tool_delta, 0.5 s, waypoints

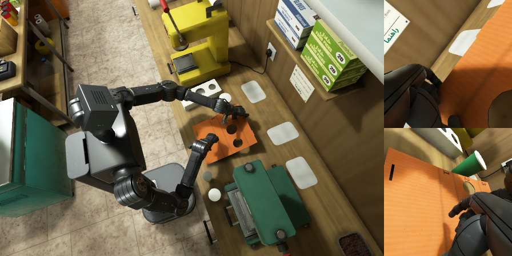R -29 1194 474, 21 98 -3, 33 -5 94, 48, tips 13 -2 104, 13 81 104, 5 36 62, -9 34 56, -18 33 50. L 143 1181 619, 12 99 8, -99 13 -7, 23, tips 13 -15 90, 13 -64 92, 5 -37 61, -8 -34 54, -18 -33 49. Base. Camera 1257, -11 89 43, 99 12 0

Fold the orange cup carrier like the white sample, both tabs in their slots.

R554465507513522532501t501500500i500500500m500501499r500500500l501500499 L500499500500500500501t501499500i500501499m500500500r500500500l500500500 B500500500
